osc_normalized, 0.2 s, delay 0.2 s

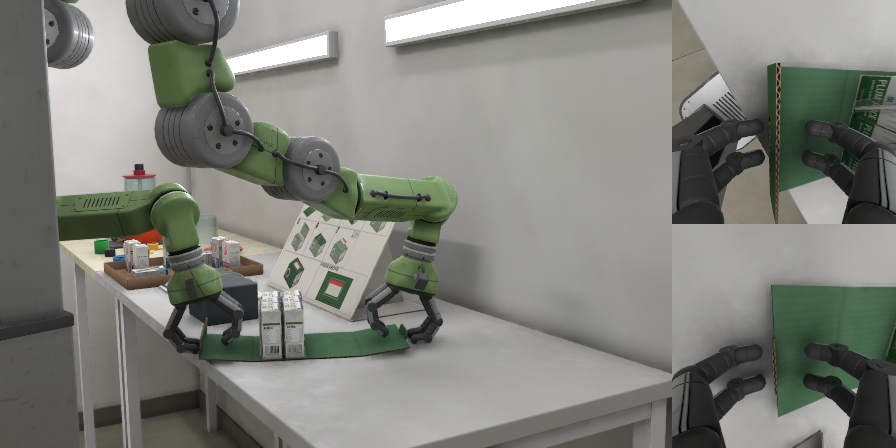R 515 -181 8, -20 16 -97, -75 60 26, 41, tips 18 -28 131, 18 28 130, -18 28 131, -18 -28 130. L 261 25 7, 18 -14 -97, 76 -61 23, 40, tips 18 28 131, 18 -28 131, -18 -28 130, -18 28 130. Base. Camera -484 -1061 387, 69 71 -13, 72 -70 -2

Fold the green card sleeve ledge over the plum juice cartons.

[0.000, 0.000, 0.000, 0.000, 0.000, 0.000, 0.35, 0.000, 0.000, 0.000, 0.000, 0.000, 0.000, 0.000, 0.000, 0.000, 0.000, 0.000, 0.000, 0.000, 0.000, 0.000, 0.000, 0.000, 0.000, 0.34, 0.000, 0.000, 0.000, 0.000, 0.000, 0.000, 0.000, 0.000, 0.000, 0.000, 0.000, 0.000, 0.000, 0.000, 0.000]
